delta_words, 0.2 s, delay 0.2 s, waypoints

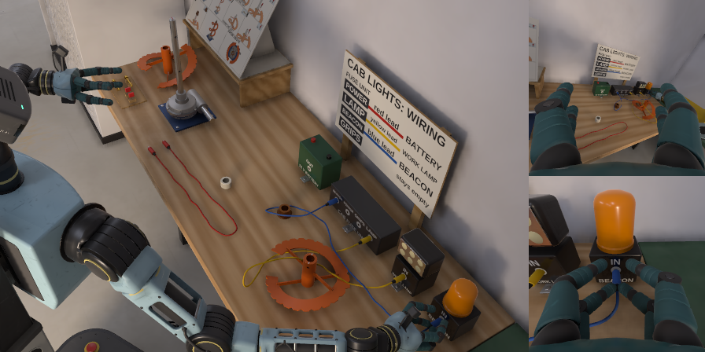R 390 1119 637, 83 31 46, 49 0 -87, 23, tips 19 -20 131, 19 19 131, -19 9 128, -19 -9 128. L -360 819 1100, 100 7 3, 5 -31 -95, 112, tips 19 66 131, 19 -66 131, -19 -66 131, -19 66 131. Base. Camera 1180, 1 72 70, 100 -1 0

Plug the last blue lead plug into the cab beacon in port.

R away 1 tipaway 0 open 1t500501500i500500500m500483492r500516492 L right 0 tipaway 0 B500500500
